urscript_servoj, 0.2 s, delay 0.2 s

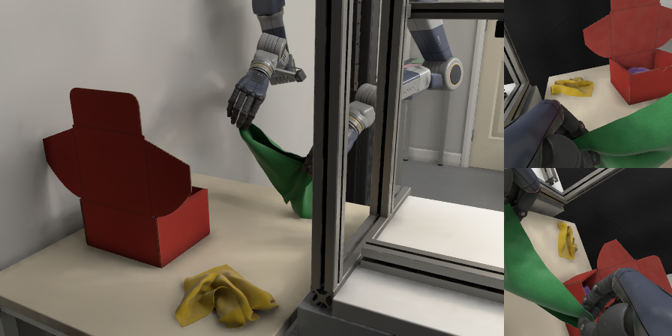R joints 3 -19 -30 124 -27 -57 -10, 388 -102 215, 33 -29 -90, 86 47 17, 1, tips 15 42 122, 21 56 124, 4 59 124, -12 55 122, -28 57 109. L joints -32 -25 13 106 13 -27 28, 387 78 124, 19 -49 -85, -98 -9 -17, 0, tips 15 -38 126, 22 -52 126, 3 -49 126, -13 -47 121, -28 -49 110. Torso joints 742. Base. Camera 1452 559 549, -81 -49 -34, -51 86 -3
servoj([0.0469, -0.3354, -0.5149, 2.1557, -0.4751, -0.9964, -0.1676]) # right
rq_move(253) # right
set_thumb([0.015, 0.042, 0.122]) # right
set_index([0.021, 0.056, 0.124]) # right
set_middle([0.004, 0.059, 0.124]) # right
set_ring([-0.012, 0.055, 0.122]) # right
set_little([-0.028, 0.057, 0.109]) # right
servoj([-0.5599, -0.4402, 0.2226, 1.8552, 0.2288, -0.4797, 0.4906]) # left
rq_move(255) # left
set_thumb([0.015, -0.038, 0.126]) # left
set_index([0.022, -0.052, 0.126]) # left
set_middle([0.003, -0.049, 0.126]) # left
set_ring([-0.013, -0.047, 0.121]) # left
set_little([-0.028, -0.049, 0.110]) # left
set_torso([0.742])
set_base([0.000, 0.000, 0.0000])

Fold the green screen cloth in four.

servoj([0.0247, -0.1235, -0.5448, 2.2116, -0.3591, -1.2368, -0.3374]) # right
rq_move(255) # right
set_thumb([0.015, 0.043, 0.121]) # right
set_index([0.021, 0.055, 0.124]) # right
set_middle([0.004, 0.060, 0.124]) # right
servoj([-0.7074, -0.4084, 0.3782, 1.8045, 0.5056, -0.4239, 0.4464]) # left
set_thumb([0.016, -0.053, 0.121]) # left
set_index([0.021, -0.043, 0.123]) # left
set_middle([0.004, -0.045, 0.124]) # left
set_ring([-0.013, -0.048, 0.122]) # left
